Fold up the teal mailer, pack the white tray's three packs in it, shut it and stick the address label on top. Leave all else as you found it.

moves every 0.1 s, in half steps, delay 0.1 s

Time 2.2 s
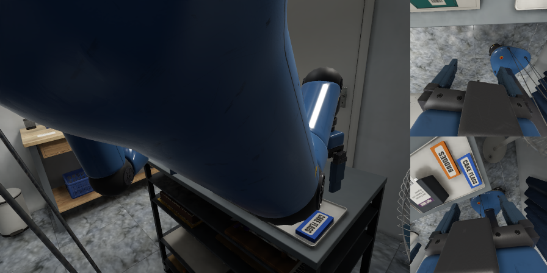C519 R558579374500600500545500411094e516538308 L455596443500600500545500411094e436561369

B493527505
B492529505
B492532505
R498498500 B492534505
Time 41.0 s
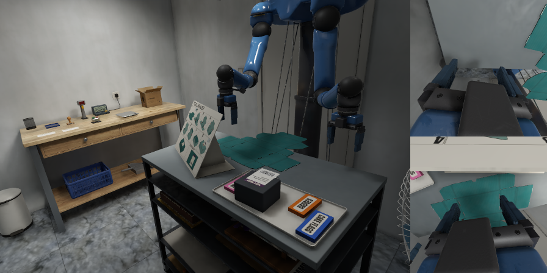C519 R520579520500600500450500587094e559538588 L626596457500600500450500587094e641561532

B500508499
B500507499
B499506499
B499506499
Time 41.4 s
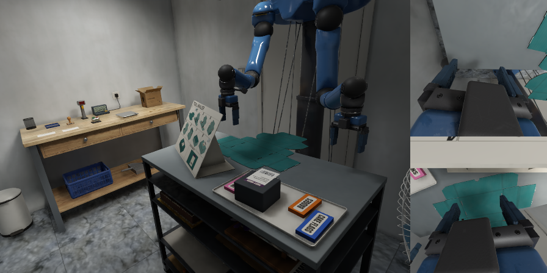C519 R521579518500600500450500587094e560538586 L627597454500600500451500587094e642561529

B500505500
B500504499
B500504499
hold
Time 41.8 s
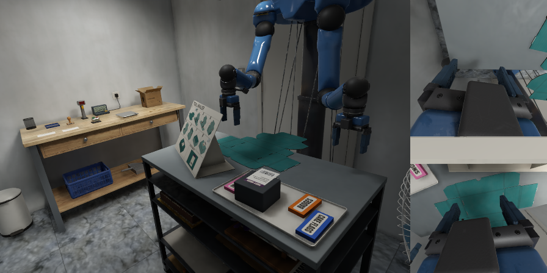C519 R522579517500600500451500587094e562538584 L628596452500600500451500587094e643561527

B500502500
hold
B500502500
B500508499
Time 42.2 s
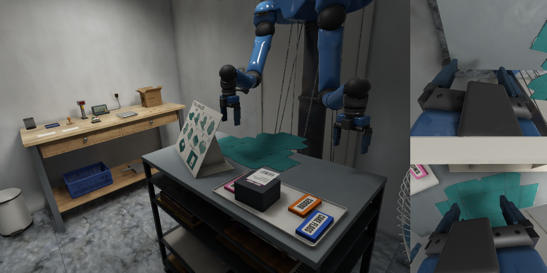C519 R522579516500600500451500587094e562538583 L628596452500600500451500587094e644561526

B500519497
B500531495
B500539494
B500543494
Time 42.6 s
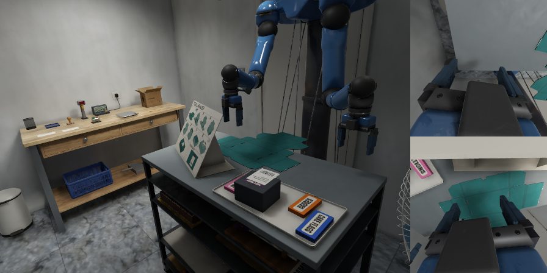C519 R526579510500600499452501588094e566538577 L631596444500600499452501588094e647561520

B500543494
B499539494
B499531495
B500520497
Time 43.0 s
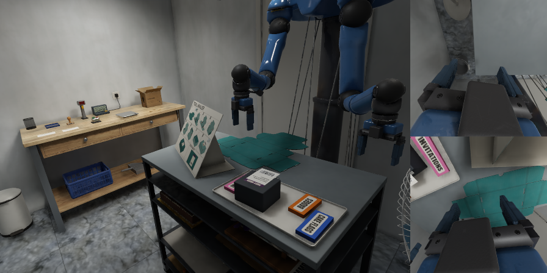C519 R534579494500600501453499588094e575538562 L638597426500600500453500588094e655561503

B500508499
hold
hold
hold
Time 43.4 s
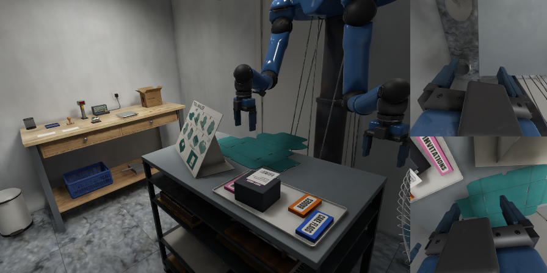C519 R535579492500600500453500589094e577538558 L639597424500600500454500589094e657561499

hold
hold
hold
hold
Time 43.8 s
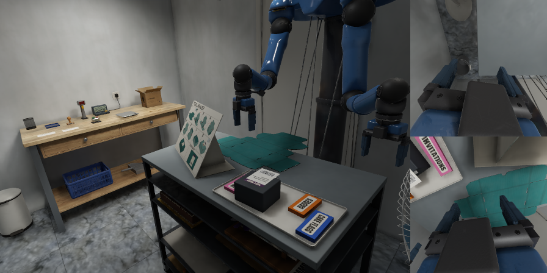C519 R535579492500600500453500589094e577538558 L639597424500600500454500589094e657561499

hold
hold
B499502499
B496508496
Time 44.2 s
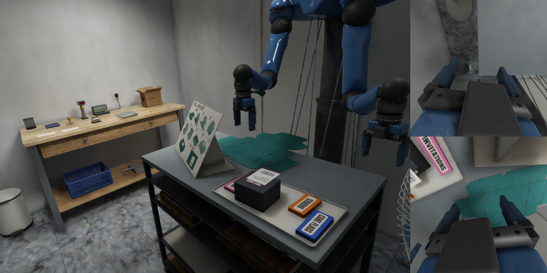C519 R535579492500600500454500589094e577538558 L639596424500600500454500589094e657561499

B491517492
B487525488
B485529486
B486527487
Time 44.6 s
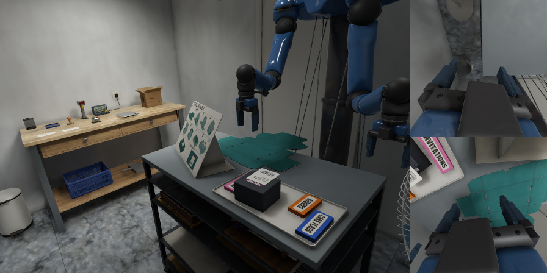C519 R540579491500600500456500590094e583538556 L642596420500600500456500590094e661561494

B489521490
B495511494
hold
hold
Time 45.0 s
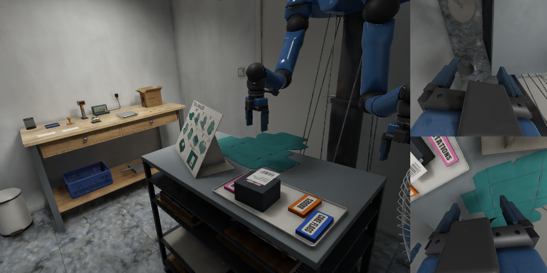C519 R547579487499600500458499591094e591538551 L647597414499600500459500591094e668561488

hold
hold
hold
hold
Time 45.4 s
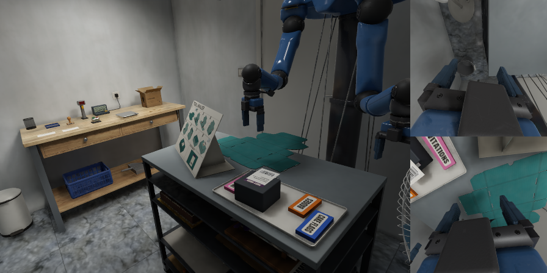C519 R544579489500600500459500591094e590538552 L644596416500600500459501591094e667561488

hold
hold
hold
R497502506498498500495 L495498505
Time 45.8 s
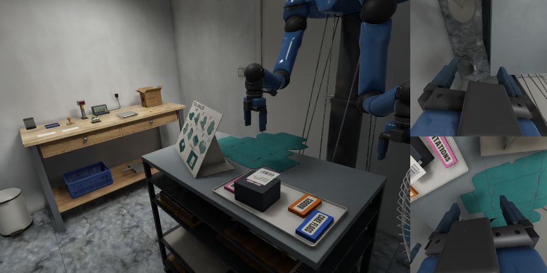C519 R546579488500600500458500591094e591538552 L646597415500600500459500591094e667561488

R504508515496488501500 L484502514500506500500
R510518526492474503486 L468504526500514500500
R512528540485458506500 L450506541500520500500
R514536555481446507482 L433510555502526500500
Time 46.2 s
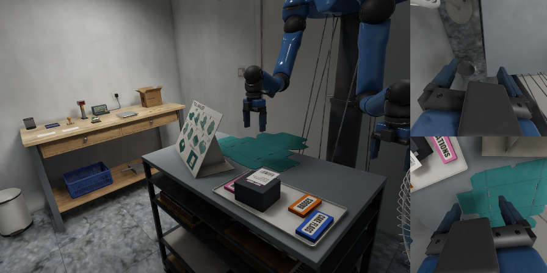C519 R546582492499600495446504584082e593542556 L640597419500600500465500594094e667562490

R515540561479440505500 L424510564502530500500
R515540563477440505491 L422508564500530500500
R515542561479440507500 L425510560500528500500
R518542559479440507491 L427512558502528500500
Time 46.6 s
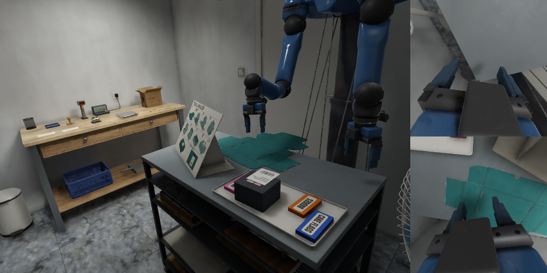C519 R550591506500597478414512550062e601554573 L623599433501600500487500599094e666562496

R520540557479438507500 L427512558504530501500
R522538560479440507491 L427512560502530500500
R521540562479440507500 L425510560502528502500
R519540561479440507491 L425510560502528502500
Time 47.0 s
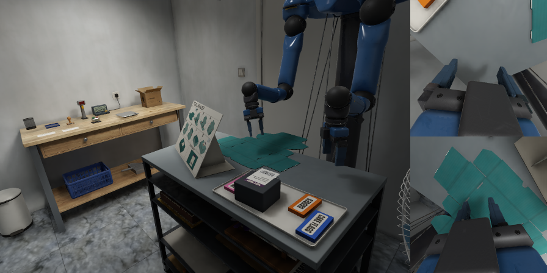C519 R555600519509593464401511504044e609560588 L607602446502600501509499600094e664562497

R519538561479440507500 L425510560502528500500
R519538561481440507495 L425512560502528500500
R517532549483452506500 L423510558502530500500
R513522534487466504500 L425510558502530500500
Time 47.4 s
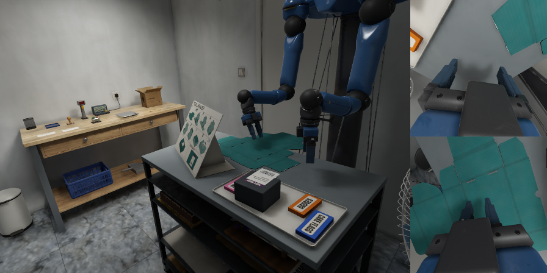C519 R559609532522587456409503460030e615562596 L590605459502600501531498595094e658562497

R508510517495482503500 L425510558502528500500
R503504507500494500500 L425510560502528500500
L425510560502530502500
L427510558502530502500
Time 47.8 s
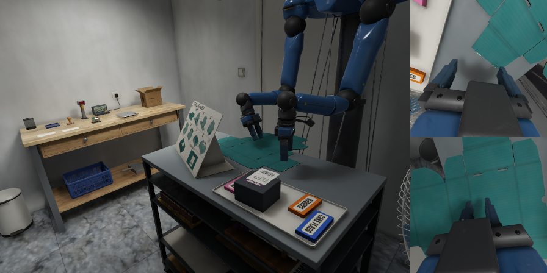C519 R560611536527585455414500449030e616562598 L573607473503600502552497586094e648559497

L425510558502528500500
L425510560502528500500
L427510560502528500500
L427510560502528500500
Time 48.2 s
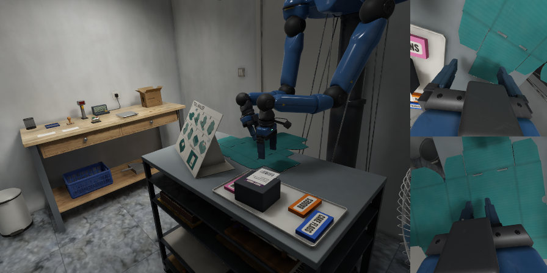C519 R560611536527586456414500449030e616562598 L557610486504600502569496572094e635555498

L425510558502528502500
L427510556502528502500
L443506546500524500500
L459504532500516500500
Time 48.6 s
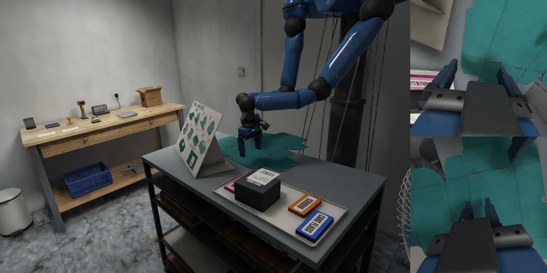C519 R560611536526586456414500449030e616562597 L542612498504600502582495557094e619546502

L479502517
L495498503502502502500
hold
L502500498500500500500
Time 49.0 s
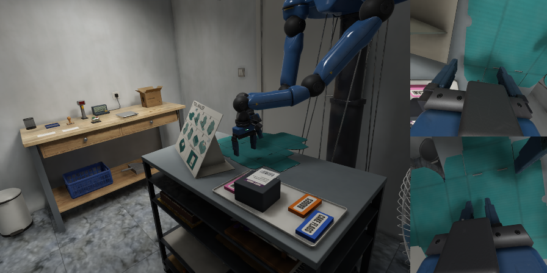C519 R560611536527586456414500449030e616562598 L536613502504600502586495551094e613541503

hold
hold
R498510500 L498512500
R500524500 L500528500
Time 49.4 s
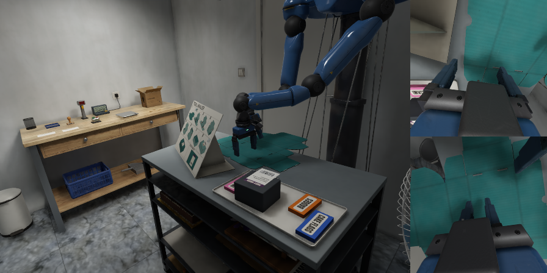C519 R560611536526586456414500449030e616562597 L537613502504600502586495551094e613541503

R502538498 L500542500
R502546498 L500548500
R500544500 L500542500
R498536500 L500532500
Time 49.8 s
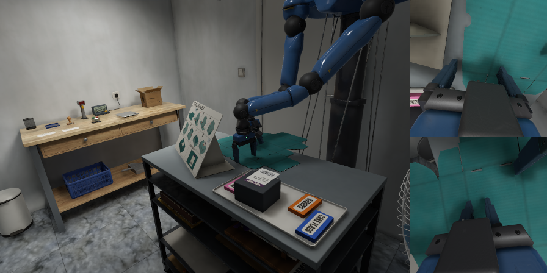C519 R560620535527586456414500449030e616562597 L537623502505600502586495551094e610539503

R498528500 L502516500
R498524502 L504510501
R498524502 L508508503
L511508506
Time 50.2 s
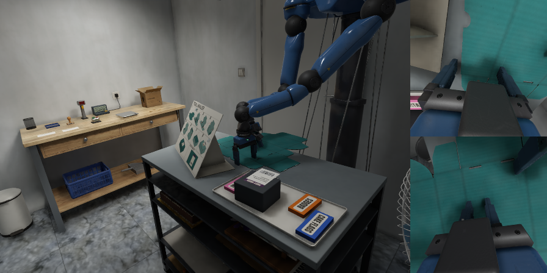C519 R560623535526585455414500449030e614562597 L537625502503600502586497551094e608537503

L511508508
L513506508
L509500507
L507490505
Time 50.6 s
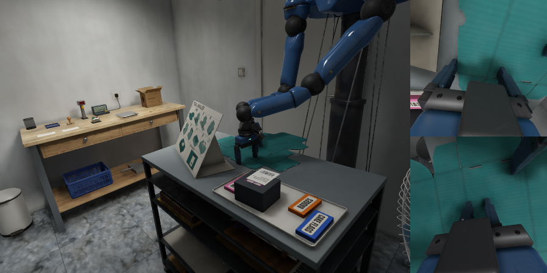C519 R560623535527585455414500449030e614562597 L538625503502600501586498551094e612540504

L509482507
L511476508
L515474510
L518470513
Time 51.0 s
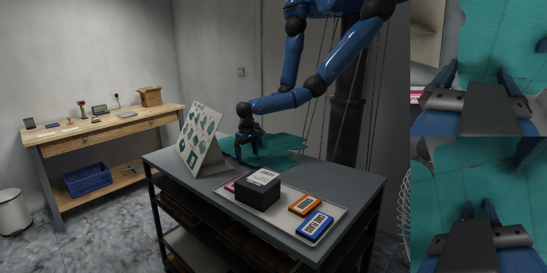C519 R560623535527585455414500449030e615562597 L539620503502600502586497551094e615543504

L526470516
L533472521503500496462
L543478526
L552486532503500492460
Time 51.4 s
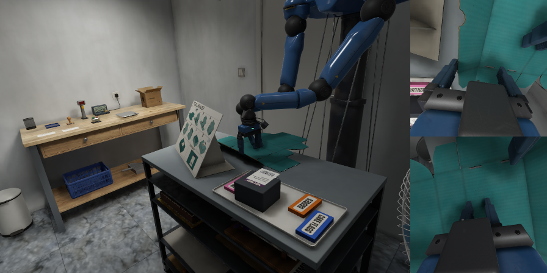C519 R560623535527585455414500449030e614562597 L543612506501600501586499551094e621547505

L559508537
L565534540506502489460
L561562537506502487474
L546578529
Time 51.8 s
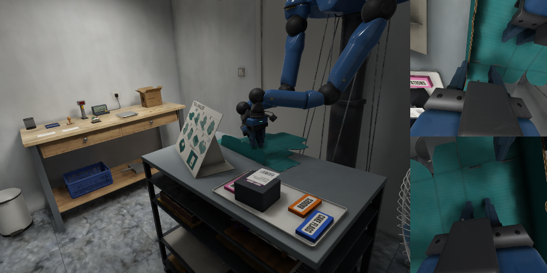C519 R560623535526585455414499449030e614562597 L555609513499600500586501551041e632553507

L522574513
R500526502 L515554510
L517548509
L511542506
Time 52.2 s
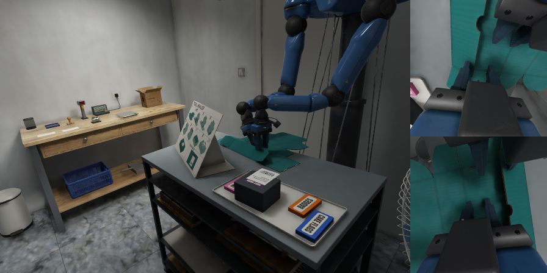C519 R560623535526585455414499449030e614562597 L559617515500600500586500551041e637556508

hold
hold
hold
hold
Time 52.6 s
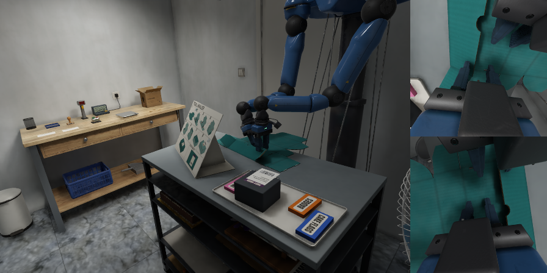C519 R560623535526585455414500449030e614562597 L560618516501600500586499551040e638556508

hold
hold
hold
hold
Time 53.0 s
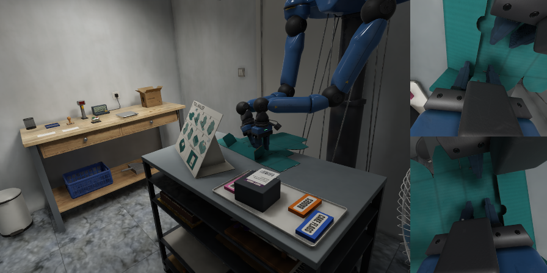C519 R560623535527585455414500449030e614562597 L560619516502600501586498551040e638556508

hold
hold
hold
L495498495503500496496
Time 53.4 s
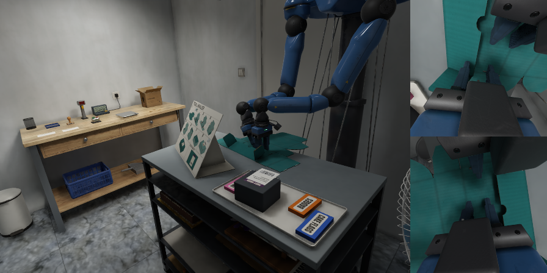C519 R560623535527585455414500449030e614562597 L561620516502600501586497551040e638556508

L487478490503500496489
L476456482503494496500
L467440477504482499478
L458444466509456505500
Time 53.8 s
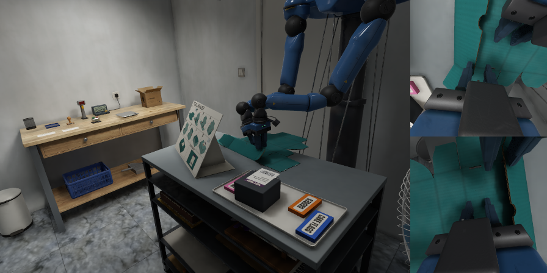C519 R560623535527585454414500449030e614562597 L557612514503600503584496554023e635555508

L454456455515430508491
L453468451519418511500
L453476451517414510495
L453488451515414506500
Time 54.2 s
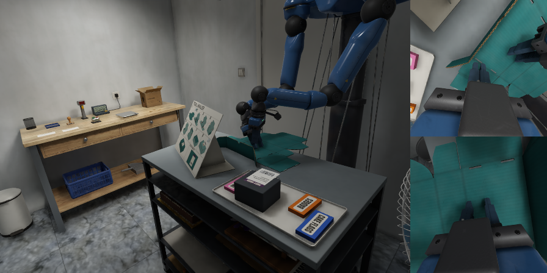C519 R560623535527585455414500449030e614562597 L549602504491599513545492589000e632554503

L452496453514414504500
L454508455512412500500
L456516457511416495500
L465516465509432495500
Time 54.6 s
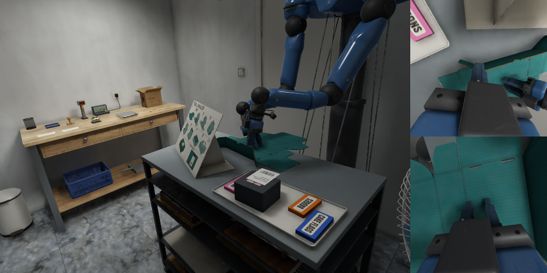C519 R560623535527585455414500449030e614562597 L539602494480597513481483597000e629552499

L473516476507452497500
L483528490504476499500
L488544500500492500500
L489566505
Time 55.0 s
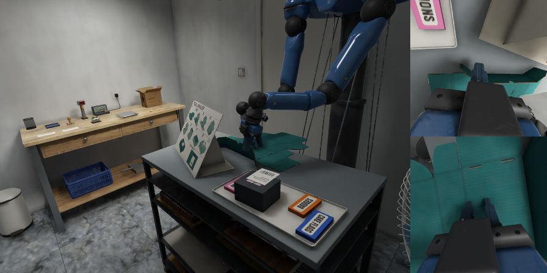C519 R560623535527585455414500449030e614562597 L535606490478597511453479586000e626550497

L493578507500502500500
L516566504505502493500
L538544499510500487500
L555524498516500486500
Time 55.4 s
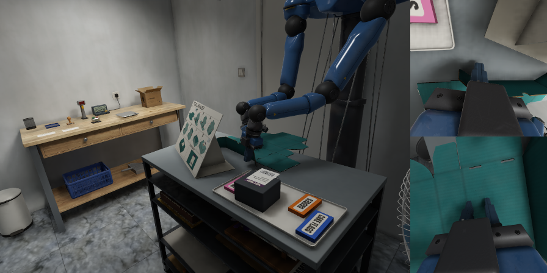C519 R560623535527585454414500449030e614562597 L536619491480597512452480586000e625549497

L563512501520500485500
L559504509520500491500
L553504522516500498500
L541504540507500509500
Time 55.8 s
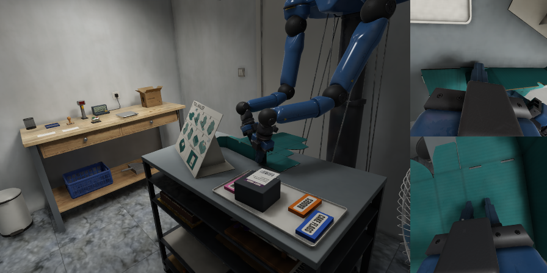C519 R560623535527585455414500449030e614562597 L550622492489596525450472582000e633553495

L527500554495500518500
L507498564489502521500
L487496565486502524500
L468498554489500519500
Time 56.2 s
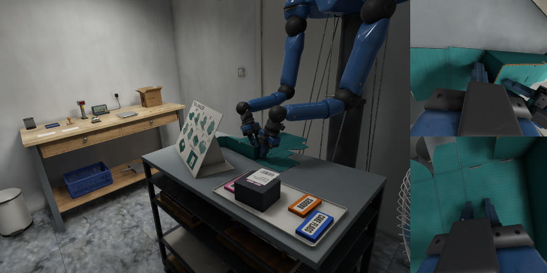C519 R560623535527585455414500449030e614562597 L557621504475594523455468583000e648560501

L454500538492500511500
L446502523
L450502513
L469502506
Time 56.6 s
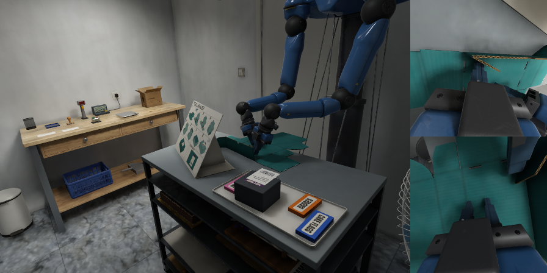C519 R560623535527585455414500449030e614562597 L548620512468593518458469585000e647560504

hold
L494504499
hold
hold
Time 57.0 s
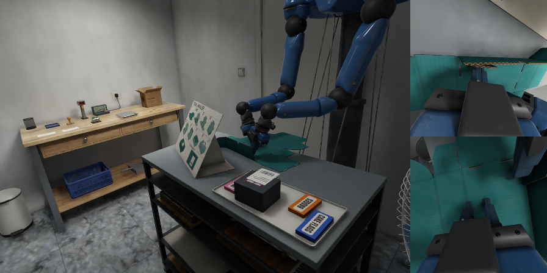C519 R560623535527585455414500449030e614562597 L546620513468593518458469585000e643558504

hold
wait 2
L492506497
L490508497
L492506497
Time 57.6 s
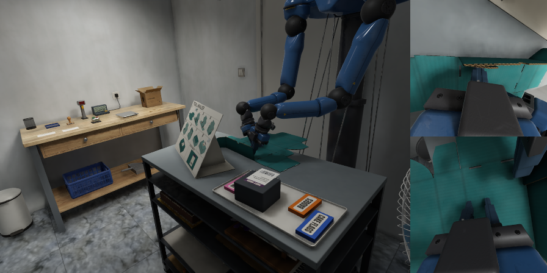C519 R560623535527585455414500449030e614562597 L546621512468593518458469585000e643558504

hold
hold
L505492509
L518478519500498500510
L535464525502500500506
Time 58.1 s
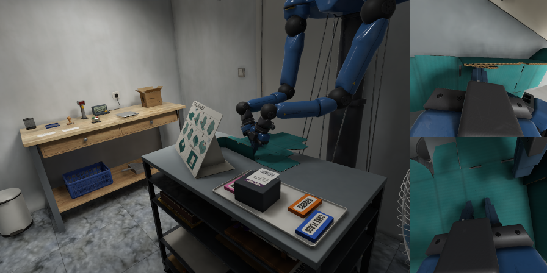C519 R560623535527585455414500449030e614562597 L546620513468593518458469585000e644559504

L545450525504500503511
L551444509506502503500
R498522502 L556444492508502503510
R498512502 L559450484512502504500
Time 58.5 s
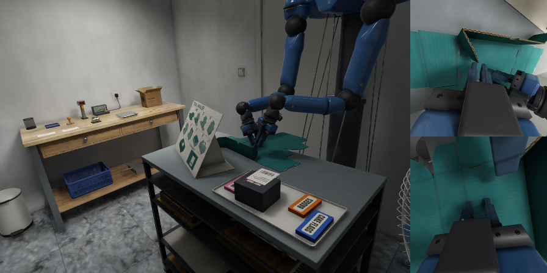C519 R560623535527585454414500449030e614562597 L557609517466592520458466584005e656562505

R498498502504502501504 L561462487514502504524
R494484501506510501500 L566482493516504504500
R490474499510524499512 L575502501520504505513
R484478496521550497500 L582518506521504505500
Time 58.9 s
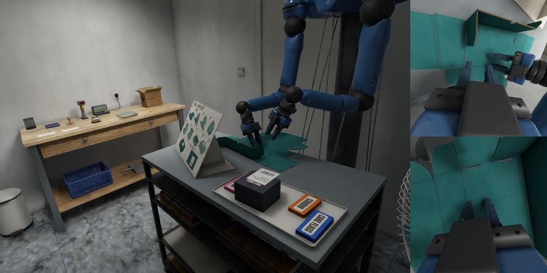C519 R559622535525586456412501452030e615562597 L571601515463588530461456581033e671563505

R479488495529574494512 L586528506522504503513
R475494492531582492500 L586532506522502503500
R473498494529582492508 L582532506524502503513
R472500496529582492500 L580534507524504503500
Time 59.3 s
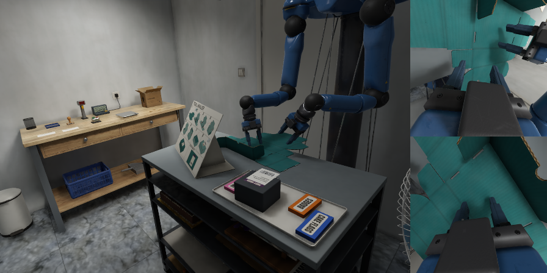C519 R555618534509593465400510501050e617562597 L590606516462581545465442574059e689562510

R474500496532582490508 L579536509522504503506
R474500496532586490500 L574540519522504501500
R474502496531586492513 L562544529522504499500
R474508496525566494500 L548550543523504497500
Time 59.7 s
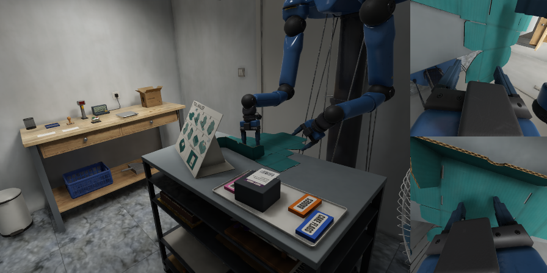C519 R549618533499599486422508562066e612561591 L607613518461570559468429563078e700558519

R476516497517542496511 L533550553523506497497
R478528499508522497500 L509536562524504503500
R480538499 L489518565523502509494
R488538500 L483506550517500509500
